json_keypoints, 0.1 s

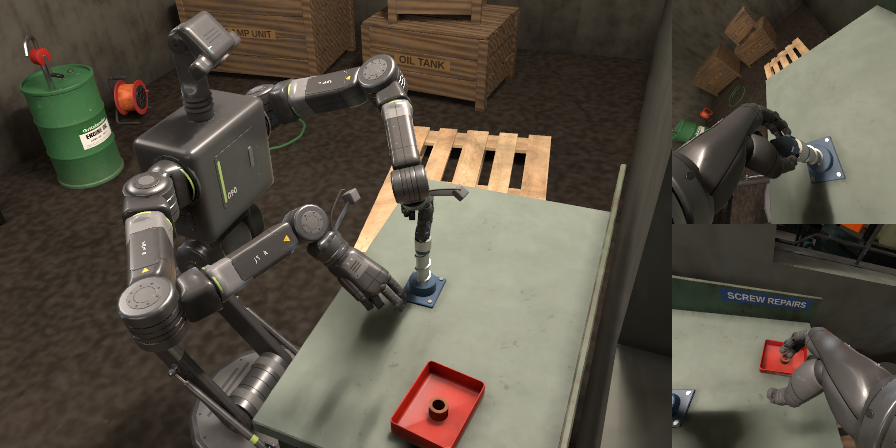R 502 -154 242, 14 38 -91, 94 -35 0, 60, tips 15 9 125, 23 84 125, 7 84 125, -10 40 66, -21 40 59. L 480 126 193, 0 0 -100, 23 -97 0, 32, tips 15 -23 125, 24 -70 125, 7 -70 125, -10 -40 66, -21 -39 60. Base. Camera 870 -956 1072, -40 70 -59, 89 44 -8
{"right": {"points": [485.2, -200.4, 351.3, 464.5, -140.5, 241.8, 539.4, -168.2, 241.6], "thumb": [15.3, 9.2, 124.6], "index": [23.3, 84.3, 125.4], "middle": [6.6, 84.0, 125.1], "ring": [-9.8, 40.2, 65.9], "little": [-21.2, 39.5, 59.1]}, "left": {"points": [480.0, 125.6, 313.1, 485.9, 100.7, 193.1, 474.1, 151.0, 193.2], "thumb": [14.8, -22.9, 124.6], "index": [24.0, -69.6, 125.3], "middle": [6.5, -69.6, 125.3], "ring": [-10.0, -40.1, 65.7], "little": [-21.1, -38.8, 59.7]}, "base": [0.0, 0.0, 0.000]}

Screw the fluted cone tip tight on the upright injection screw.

{"right": {"points": [485.3, -200.6, 351.1, 464.5, -140.7, 241.7, 539.5, -168.4, 241.5], "thumb": [15.3, 9.5, 124.7], "index": [23.3, 84.5, 125.4], "middle": [6.5, 84.1, 125.1], "ring": [-9.8, 40.2, 65.5], "little": [-21.8, 39.6, 58.3]}, "left": {"points": [480.0, 125.4, 313.1, 483.9, 108.8, 193.1, 476.1, 142.4, 193.1], "thumb": [16.3, -39.6, 120.6], "index": [23.0, -63.7, 123.8], "middle": [6.0, -60.9, 122.9], "ring": [-10.0, -40.6, 63.2], "little": [-21.1, -38.8, 57.7]}}
